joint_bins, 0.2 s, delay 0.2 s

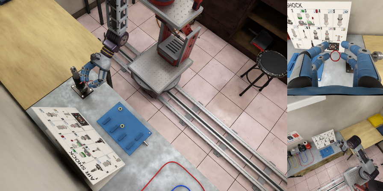R joints -13 50 126 8 -53 90, 725 119 1040, 84 9 -54, 10 -99 -1, 30, tips 18 -23 146, 18 23 147, -18 23 146, -18 -23 147. Torso joints 627. Base. Camera 917 601 1907, -34 -27 -90, -70 71 6

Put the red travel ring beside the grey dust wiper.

147 125 129 113 130 128 61 128 128 128 128 128 128 128 128 128 128 128 128 128 128 128 128
